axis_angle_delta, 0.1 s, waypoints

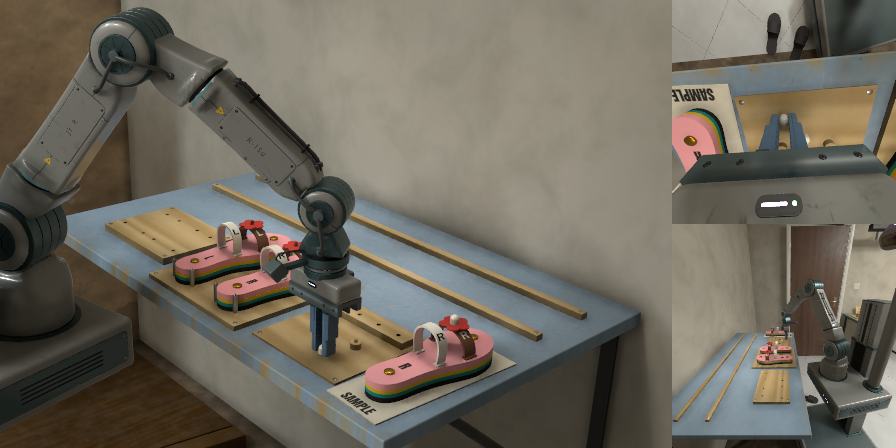R 235 -479 26, 0 0 -100, 21 98 0, 13. Base. Camera -775 -1236 719, 75 55 -37, 60 -80 3

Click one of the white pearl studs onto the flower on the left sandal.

position: 0.0 0.0 1.3; rotation: 0.72 -0.69 0.01 0.4; gripper: 0.0
base: 0.1 0.0 0.1
